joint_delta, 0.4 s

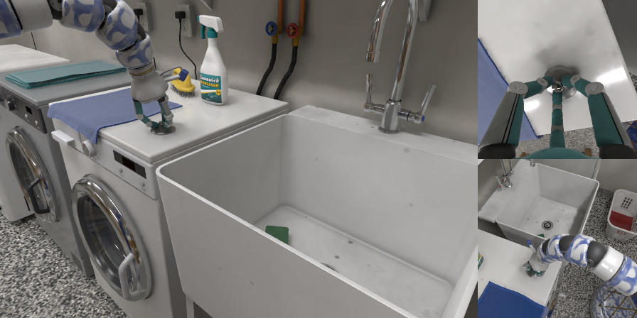R joints 41 0 -27 27 135 27 -41, 627 -408 327, 32 -15 -93, -91 24 -35, 19, tips 0 -17 147, 14 8 147, -16 9 147. Torso joints 797. Camera -226 -580 643, 89 -3 -45, -4 -100 0

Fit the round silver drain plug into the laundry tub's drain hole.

R484502497506491506497484t500505497i493496496m507496496
